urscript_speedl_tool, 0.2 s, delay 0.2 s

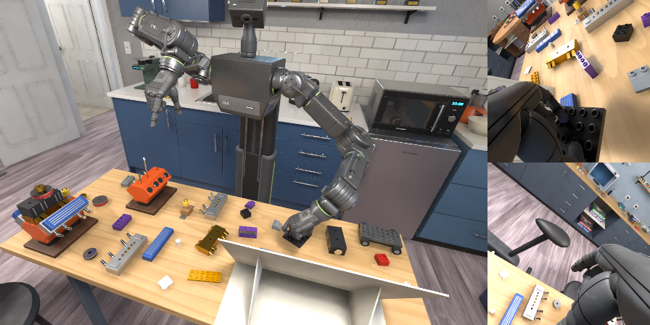R -195 235 612, 0 100 0, -46 0 -89, 61, tips 13 -11 103, 13 89 104, 5 36 63, -8 34 56, -18 33 50. L 189 580 532, 3 100 0, 100 -3 2, 16, tips 14 -19 91, 14 -58 91, 5 -37 53, -9 -35 47, -18 -35 43. Base. Camera 1508, 2 51 86, 100 -4 0

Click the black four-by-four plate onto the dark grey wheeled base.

speedl(in_tool([0.000, 0.000, 0.000, 0.00, 0.00, 0.00]), a=5) # right
rq_move(63) # right
set_thumb([0.000, 0.000, 0.000]) # right
set_index([0.000, 0.000, 0.000]) # right
set_middle([0.000, 0.000, 0.000]) # right
set_ring([0.000, 0.000, 0.000]) # right
set_little([0.000, 0.000, 0.000]) # right
speedl(in_tool([0.000, 0.000, 0.000, 0.00, 0.00, 0.00]), a=5) # left
rq_move(252) # left
set_thumb([0.000, 0.000, 0.000]) # left
set_index([0.000, 0.000, 0.000]) # left
set_middle([0.000, 0.000, 0.000]) # left
set_ring([0.000, 0.000, 0.000]) # left
set_little([0.000, 0.000, 0.000]) # left
set_base([0.000, 0.000, 0.00])
